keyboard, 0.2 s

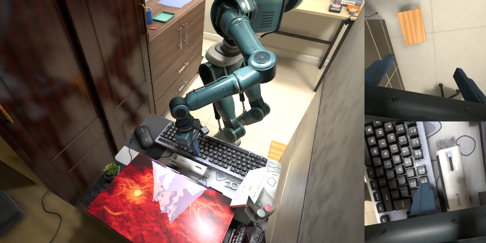R 53 708 517, 31 94 -16, -47 0 -88, 0. L 819 565 994, 0 100 0, 74 0 67, 110. Base. Camera 753, 0 72 69, 100 0 0

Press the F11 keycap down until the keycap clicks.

R> d1 f3
